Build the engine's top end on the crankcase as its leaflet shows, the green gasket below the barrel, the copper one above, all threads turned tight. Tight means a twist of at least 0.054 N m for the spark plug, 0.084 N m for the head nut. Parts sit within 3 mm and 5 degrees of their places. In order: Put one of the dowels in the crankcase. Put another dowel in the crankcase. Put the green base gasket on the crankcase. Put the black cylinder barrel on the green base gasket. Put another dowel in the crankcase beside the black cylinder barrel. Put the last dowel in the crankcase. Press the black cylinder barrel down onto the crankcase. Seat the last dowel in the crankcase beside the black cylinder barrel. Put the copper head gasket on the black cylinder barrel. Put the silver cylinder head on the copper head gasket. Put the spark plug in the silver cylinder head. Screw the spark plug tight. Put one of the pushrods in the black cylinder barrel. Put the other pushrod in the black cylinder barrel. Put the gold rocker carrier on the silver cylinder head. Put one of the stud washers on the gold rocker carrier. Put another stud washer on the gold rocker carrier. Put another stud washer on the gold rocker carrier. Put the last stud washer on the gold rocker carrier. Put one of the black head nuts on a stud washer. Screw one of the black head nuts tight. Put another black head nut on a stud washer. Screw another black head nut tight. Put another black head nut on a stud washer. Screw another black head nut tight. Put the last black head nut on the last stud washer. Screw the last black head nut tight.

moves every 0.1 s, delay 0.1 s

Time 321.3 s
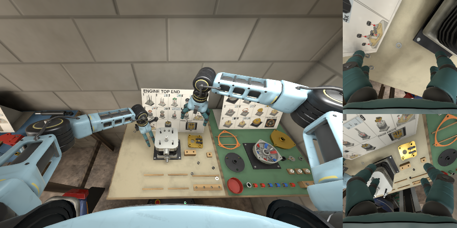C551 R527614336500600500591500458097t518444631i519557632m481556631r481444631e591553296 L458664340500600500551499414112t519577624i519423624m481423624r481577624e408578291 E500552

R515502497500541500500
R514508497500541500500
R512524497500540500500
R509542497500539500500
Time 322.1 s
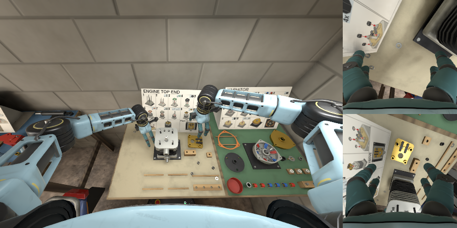C551 R534636335500600499524499403097t518444631i519557631m481556631r481444631e595560293 L458665340500600500551499414112t519577624i519423624m481423624r481577624e408578291 E500552

R501573495501526500500
R501566495501521500500
R500553496501513500500
R500539497
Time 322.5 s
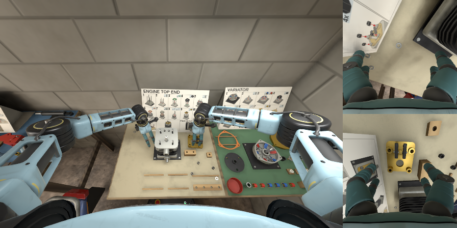C551 R534659334500600499495499400097t518444631i519557631m481556631r481444631e591571292 L458665340500600500551499414112t519577624i519423624m481423624r481577624e408578291 E500552

R500523499
hold
R500503499
hold
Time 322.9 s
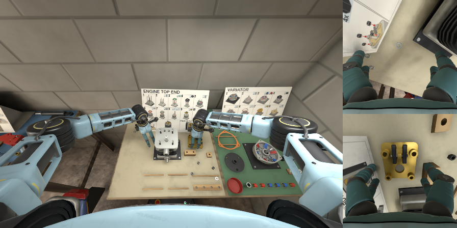C551 R534667333500600499492499400097t518444631i519557631m481556631r481444631e588576292 L458665340500600500551499414112t519577624i519423624m481423624r481577624e408578291 E500552

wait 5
R499499499 L499500499
R498499499
hold
L499499499
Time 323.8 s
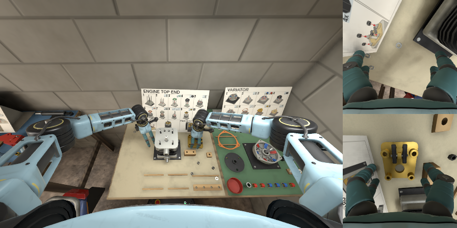C551 R534667333500600500492500400097t518444631i519557631m481556631r481444631e588577292 L458665340500600500551499414112t519577624i519423624m481423624r481577624e408578291 E500552

hold
hold
hold
R500505500
R500511500500500501500
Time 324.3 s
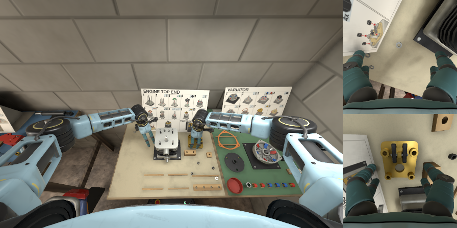C551 R534667333500600500492500400097t518444631i519557631m481556631r481444631e588577292 L458665340500600500551499414112t519577624i519423624m481423624r481577624e408578291 E500552

R500516500
R500517499
R501517499
R500515499
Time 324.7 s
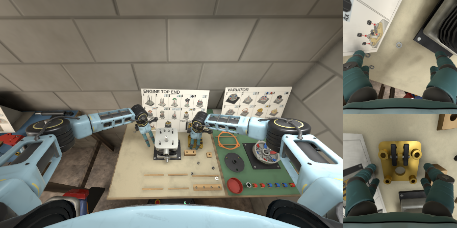C551 R534673334499600499492499400097t518444631i519557631m481556631r481444631e586579292 L458665340500600500551499414112t519577624i519423624m481423624r481577624e408578291 E500552

R500510499
hold
hold
Rt500505500i500495500m500494500r500506500
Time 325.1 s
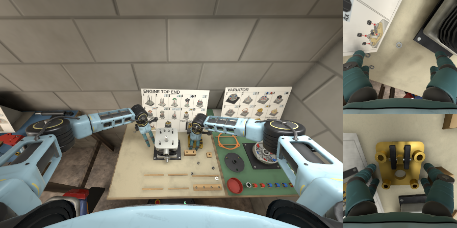C551 R534676334499600499492499400097t518444631i519557631m481556631r481444631e584581292 L458665340500600500551499414112t519577624i519423624m481423624r481577624e408578291 E500552

R500500499t500504500i500499500m500498500r500502500
Rt500505500i500492501m500491501r500509501
Rt500503500i500497500m500495500r500505500
Rt500504500i500496500m500495500r500505500
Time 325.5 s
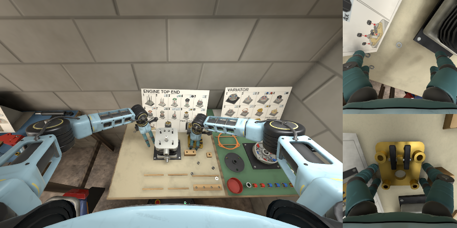C551 R534676334499600500492500400088t518448631i519553632m481552631r481448631e584581292 L458665340500600500551499414112t519577624i519423624m481423624r481577624e408578291 E500552

Rt500504500i500498499m500501500r500504500
Rt500504500i500497499r500499500
Rt500501500i500499500m500498500r500502500
Rt500507500i500489501m500486500r500513500
Rt500514500i500478500m500475499r500523499
Rt500518499i500472499m500471498r500528498
Rm500472499
hold
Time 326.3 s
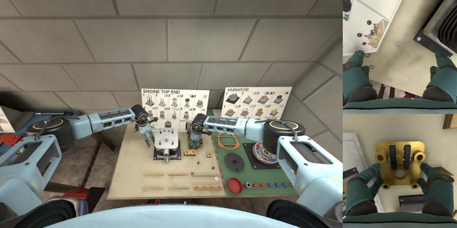C551 R534676334499600500492500400080t518453631i519549631m481549631r481453631e584581292 L458665340500600500551499414112t519577624i519423624m481423624r481577624e408578291 E500552

Rt500516500
Rt500513500i500477500m500477499r500522499
R500504499t500503501i500489501m500482500r500517500
Rt501500501i500498501m500488500r500512500
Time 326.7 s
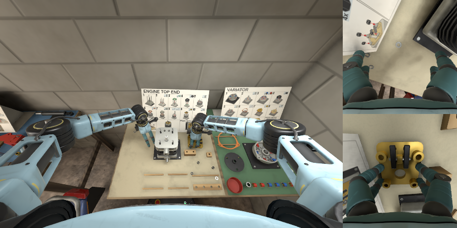C551 R534675334500600500492500400063t518461631i519540631m481546632r481455631e584581293 L458665340500600500551500414112t519577624i519423624m481423624r481577624e408578292 E500552

Ri500499500m500494500r500506500
Rt500500499i500500499m500499500r500501500
Rt500497500i500502500m500502500r500498500
Rt500495500i500504500m500503500r500496500
Rt500485500i500513500m500510500r500490500
Rt500478499i500520499m500516499r500484499
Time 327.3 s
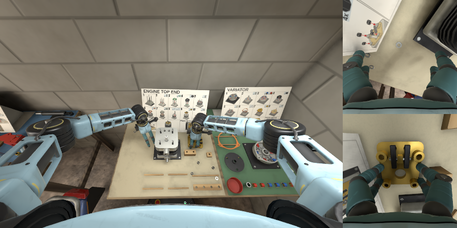C551 R534675334500600500492500400065t518460631i519541631m481549631r481452631e584581292 L458665340500600500551499414112t519577624i519423624m481423624r481577624e408578292 E500552

Rt500477499i500522499m500511500r500490500
Rt500490499i500521498m500503499r500497499
Rt500501501i500507500m500496500r500502500
Rt500505501i500497501
